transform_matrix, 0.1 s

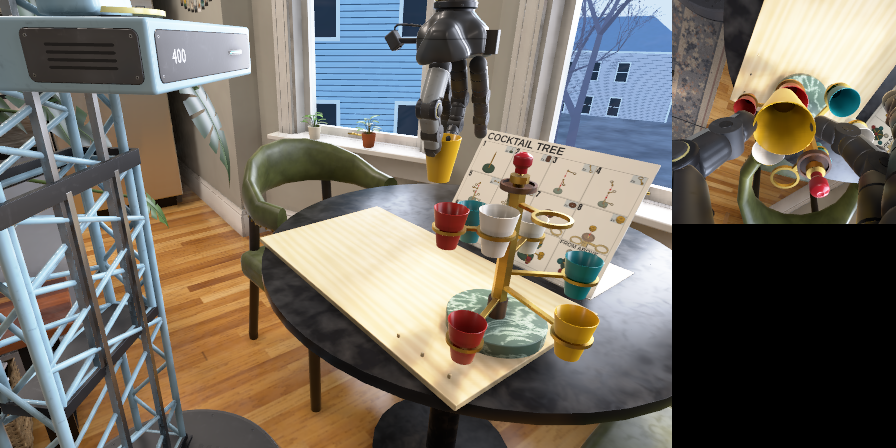R 534 121 362, 0 0 -100, 45 89 0, 50, tips 0 -38 175, 30 97 176, 0 35 178, -30 97 176. Base. Camera 452 -564 513, -11 91 -41, 99 12 -1
matrix: -0.892 0.453 0.000 0.534 0.453 0.892 0.001 0.121 0.001 0.001 -1.000 0.362; gripper: 0.050; thumb: 0.000 -0.038 0.175; index: 0.030 0.097 0.176; middle: 0.000 0.035 0.178; ring: -0.030 0.097 0.176
base: 0.000 0.000 0.000

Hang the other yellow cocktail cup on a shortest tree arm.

matrix: -0.888 0.460 0.000 0.578 0.460 0.888 -0.002 0.089 -0.001 -0.002 -1.000 0.381; gripper: 0.035; thumb: 0.000 -0.029 0.173; middle: 0.000 0.021 0.175
